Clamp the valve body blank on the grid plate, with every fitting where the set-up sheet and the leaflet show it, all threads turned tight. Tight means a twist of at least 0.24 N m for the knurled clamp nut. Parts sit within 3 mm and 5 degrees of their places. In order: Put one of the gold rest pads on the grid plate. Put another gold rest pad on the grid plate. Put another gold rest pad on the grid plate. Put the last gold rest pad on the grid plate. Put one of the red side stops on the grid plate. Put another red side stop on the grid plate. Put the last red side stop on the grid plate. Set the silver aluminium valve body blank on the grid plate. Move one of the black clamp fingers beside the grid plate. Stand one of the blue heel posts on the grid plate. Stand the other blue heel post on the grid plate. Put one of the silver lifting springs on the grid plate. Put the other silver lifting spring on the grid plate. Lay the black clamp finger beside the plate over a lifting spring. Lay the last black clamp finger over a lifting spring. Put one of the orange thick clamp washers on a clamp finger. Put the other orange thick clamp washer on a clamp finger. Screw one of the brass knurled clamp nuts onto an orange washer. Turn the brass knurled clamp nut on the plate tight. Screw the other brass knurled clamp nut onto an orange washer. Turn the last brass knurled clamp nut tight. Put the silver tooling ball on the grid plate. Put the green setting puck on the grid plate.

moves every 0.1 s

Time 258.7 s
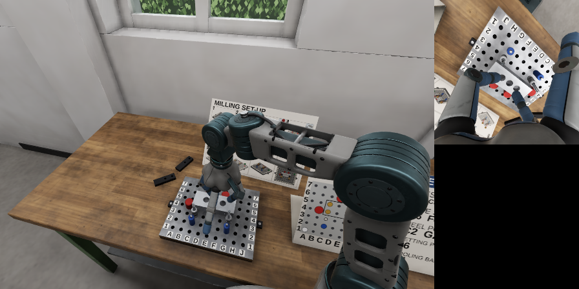C543 R498641337501600499406501534040t500470657i624500638m500529657r376500638e553559292 E514543

R471507532501511500500e469506527
R467508535501512500500e464507529
R464510535501513501500e462511530
R461511536501514501500e459511529
R460512534501515500500e455512528
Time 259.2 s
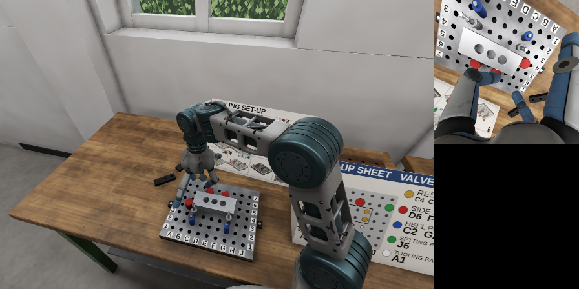C543 R479646356500600499417501556040t500470657i624500638m500529657r376500638e534564308 E514543

R458514532501515500500e454514526
R458515530501515500500e456516523
R460515527501515501500e457516520
R461516523501514501500e459516516
R463516519502513500500e461516511
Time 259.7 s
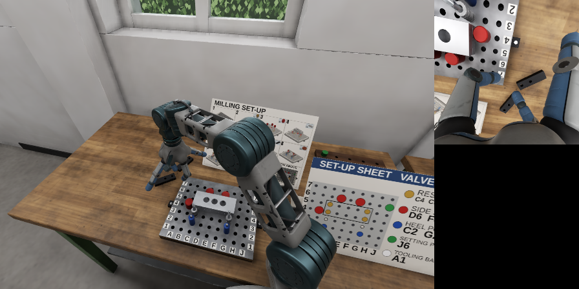C543 R458654370500600499435501576040t500470657i624500638m500529657r376500638e510572320 E514543

R467515516502513500500e464516509
R471514512501512501500e469514507
R475513509501510501500e473512504
R479512506501509500500e477512502
R483510504501507500500e481510501
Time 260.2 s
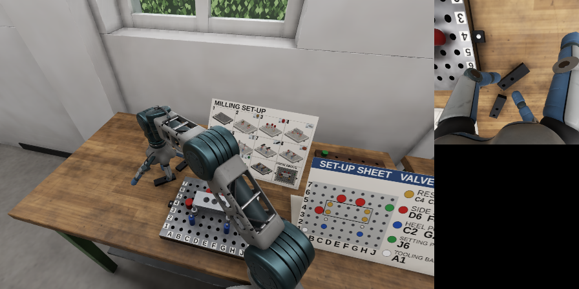C543 R444662375500600499452501588040t500470657i624500638m500529657r376500638e493581324 E514543

R488507503501505500500e486507500
R492504502501504501500e492503499
R496502501
hold
R500500500
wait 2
